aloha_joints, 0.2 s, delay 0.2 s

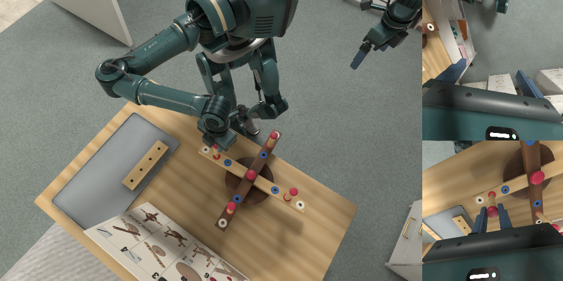R joints 75 89 -69 124 -87 95 -68, 331 -381 173, 0 0 -100, 97 24 0, 23. L joints 111 36 -84 106 -69 102 -107, 398 123 312, 0 0 -100, 0 100 0, 110. Torso joints 380. Base. Camera 606 -571 965, -34 21 -91, 56 83 -2
[1.929, 0.634, -1.467, 1.850, -1.199, 1.786, -1.869, 1.00, 1.306, 1.549, -1.207, 2.172, -1.524, 1.654, -1.188, 0.21, 0.380, 0.000, 0.000, 0.000]

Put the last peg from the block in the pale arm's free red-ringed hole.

[1.929, 0.634, -1.467, 1.849, -1.199, 1.786, -1.869, 1.00, 1.297, 1.547, -1.214, 2.170, -1.534, 1.639, -1.191, 0.14, 0.380, 0.000, 0.000, 0.000]
